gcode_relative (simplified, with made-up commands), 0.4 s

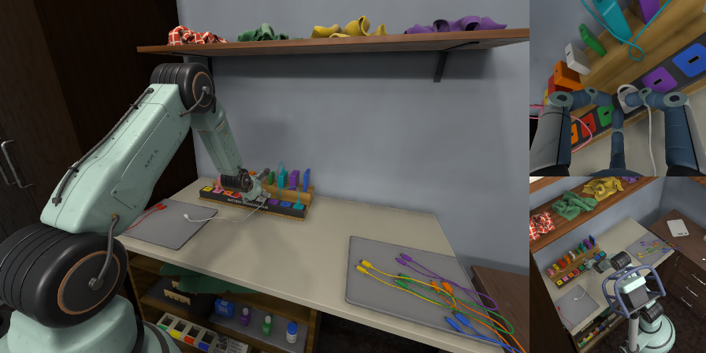R 688 7 82, 80 1 -60, -55 -37 -75, 20, tips 0 -18 132, 15 11 133, -16 9 132. Base. Camera -144 -360 551, 85 35 -40, 38 -93 0

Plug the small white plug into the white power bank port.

G91 G1 X-20.5 Y-1.1 Z20.0 A0.0 B0.0 C0.0 S19.5
M100 (index) 0.5 -1.7 0.2
